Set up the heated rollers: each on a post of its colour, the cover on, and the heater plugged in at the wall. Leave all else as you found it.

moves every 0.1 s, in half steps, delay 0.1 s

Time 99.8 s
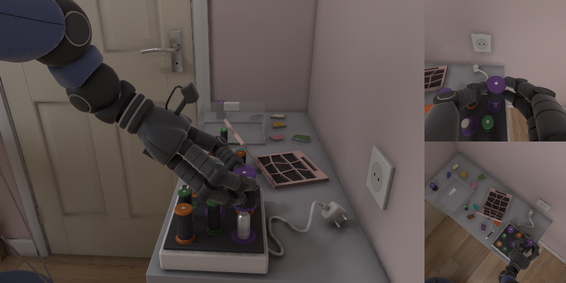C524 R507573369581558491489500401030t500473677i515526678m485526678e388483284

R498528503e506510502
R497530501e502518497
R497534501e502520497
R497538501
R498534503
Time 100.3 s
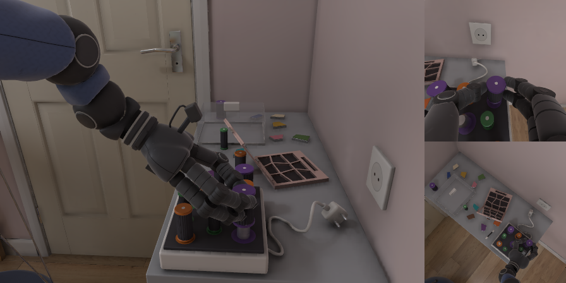C524 R507582369580560491489500401030t500473677i515526678m485526678e391486285

R499528502
R499518502
R497508501t500508498i500495499m500494498
R496502502t500503499i500498499m500498499
Rt500499500i500501500m500501500
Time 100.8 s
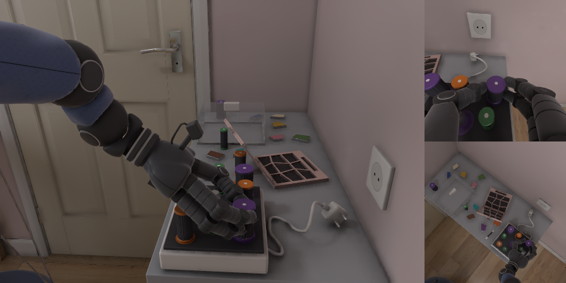C524 R507588369580560491489500401031t500473677i515526678m485527678e391489285

Rt500498500i500502500m500502500
Rt500497500i500503500m500503500
Rt500496500i500504500m500504500
Rt500496500i500504500m500504500
Rt500497500
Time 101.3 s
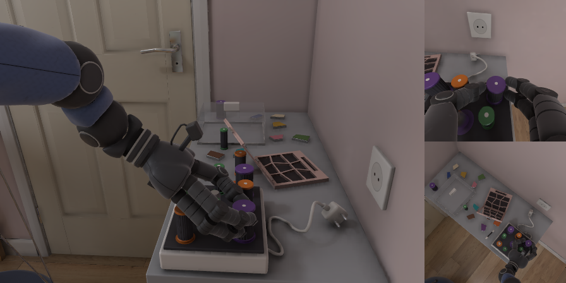C524 R507588369580560491489500401041t500468677i515531678m485531678e391489285

hold
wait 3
R498468503t500495500i500505500m500505500
R498438503
R500410512499498502500e489456502
R498400525501496503500e491450506
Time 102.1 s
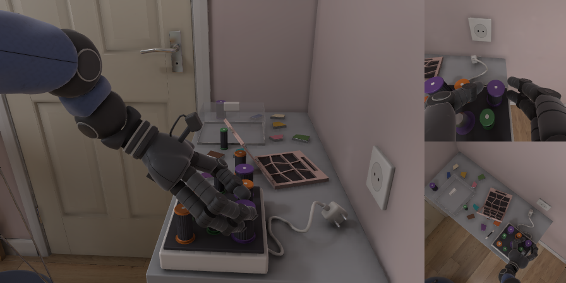C524 R507580369580560492490500401051t500462677i515536678m485536678e390484285

R498404551501492506500e507444522
R498424573499490509500
R498452594498488511500
R498478606500486512500
R500492610500484512500e554476557
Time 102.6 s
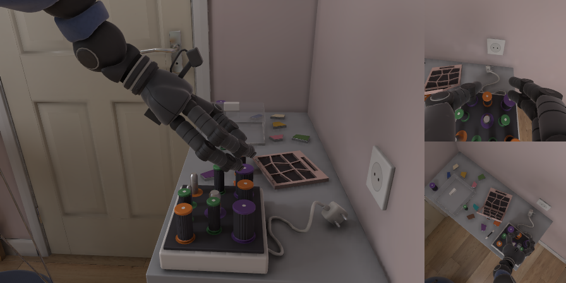C524 R506562384577564498497499400053t500462677i515537678m485537678e395472292

R498500609500484512500e553478558
R497500610500482512500e552482560
R496502612500482512500e550488559
R497502610498480513500e549490561
R498504609498480513500e548492562
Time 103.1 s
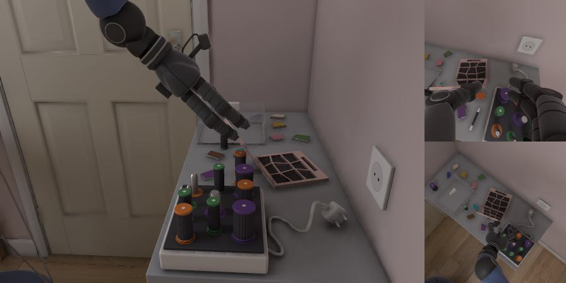C524 R506563416568573509514499401053t500462677i515537678m485537678e412465313

R497502610498480513500
R497502610497480515500
R497502610497478515500
R500502610496478514500e542494575
R498502609496478514500
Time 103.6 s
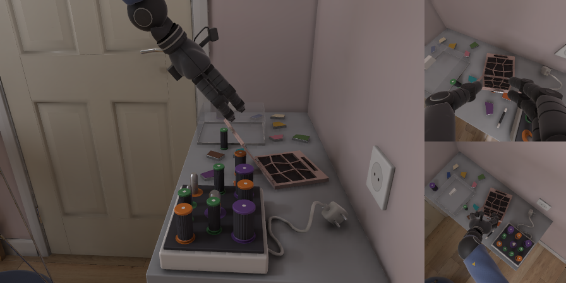C524 R505564444555581519532500405053t500462677i515537678m485537678e424462333

R499500612496478514500
R497502610494480513500
R497504610494480513500
R499504612494480513500e534500598
R499502612492478512500
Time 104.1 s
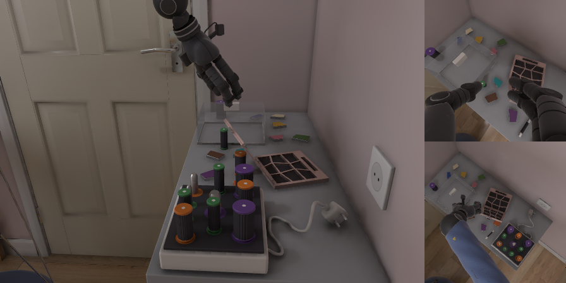C524 R505566471542588522548500412053t500462677i515537678m485537678e432461353

R497502610492478512500
R497502610493480510500
R499504612493482510500
R497504610492482509500
R497504610492482509500
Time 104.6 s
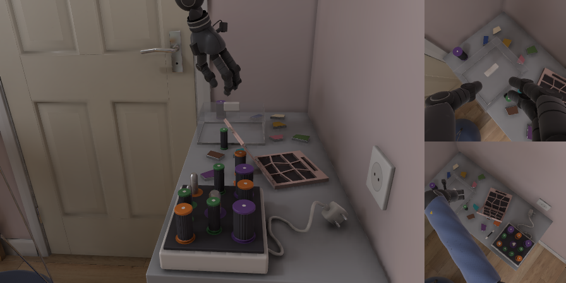C524 R504568503526594523565500424053t500462677i515537678m485537678e439461389

R499502612493482507500
R499504612493484507500
R497508610491484506500
R496522605492486504500
R496538598492486504500
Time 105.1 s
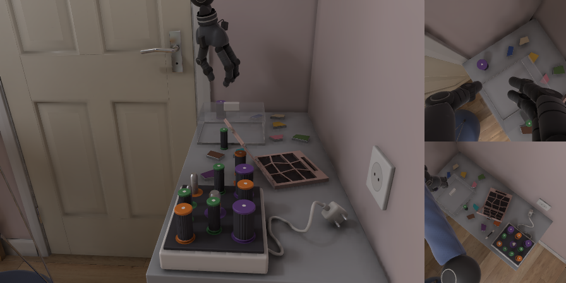C524 R504570532515597519576500435053t500462677i515537678m485537678e438465424

R498558573495488504500
R499566549496492502500
R500562522497496501500
R497548508
R497524501
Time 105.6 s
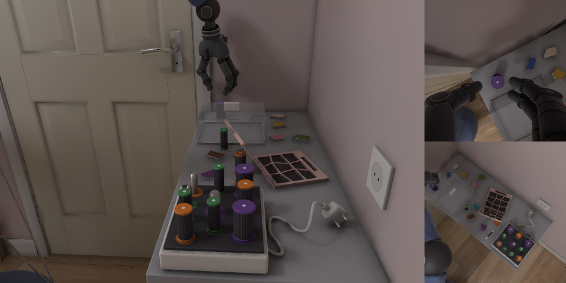C524 R503585546510598515581500441053t500462677i515537678m485537678e436476442

R497506501
hold
hold
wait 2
R498498496
hold
